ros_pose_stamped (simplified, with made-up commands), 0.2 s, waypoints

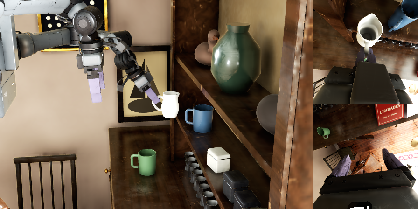R 389 -241 511, 9 7 -99, -9 -99 -8, 94. L 615 230 328, 58 0 -81, 0 -100 0, 12. Base. Camera 404 -1466 873, 12 94 -31, 99 -13 0
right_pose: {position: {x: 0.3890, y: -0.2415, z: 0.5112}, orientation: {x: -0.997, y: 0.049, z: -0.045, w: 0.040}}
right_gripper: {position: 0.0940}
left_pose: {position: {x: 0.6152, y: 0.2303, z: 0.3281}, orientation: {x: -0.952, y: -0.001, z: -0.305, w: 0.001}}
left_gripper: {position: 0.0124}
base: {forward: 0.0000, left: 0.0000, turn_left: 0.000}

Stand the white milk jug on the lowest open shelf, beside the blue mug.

right_pose: {position: {x: 0.3892, y: -0.2414, z: 0.5112}, orientation: {x: -0.997, y: 0.049, z: -0.045, w: 0.040}}
left_pose: {position: {x: 0.6543, y: 0.2304, z: 0.3277}, orientation: {x: -0.951, y: -0.001, z: -0.308, w: 0.001}}
left_gripper: {position: 0.0003}
